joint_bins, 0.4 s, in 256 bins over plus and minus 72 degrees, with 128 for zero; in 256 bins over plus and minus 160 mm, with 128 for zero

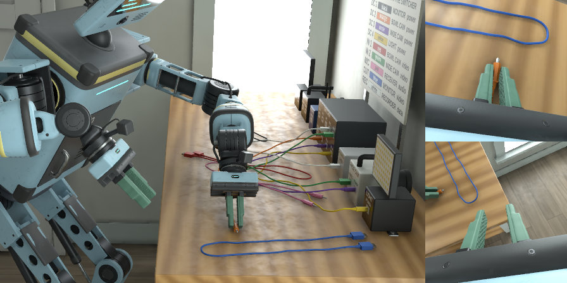R joints 127 96 -88 130 -104 56 28, 482 -413 154, 69 14 -71, 19 -98 0, 30. L joints 109 2 -90 71 -106 40 8, 599 -177 16, 30 -65 -69, -90 -44 2, 11. Torso joints 350. Base. Camera 1003 -1454 679, -33 89 -33, 93 36 4

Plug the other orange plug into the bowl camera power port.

128 128 128 128 128 128 128 70 130 130 129 132 128 130 130 1 128 128 128 128
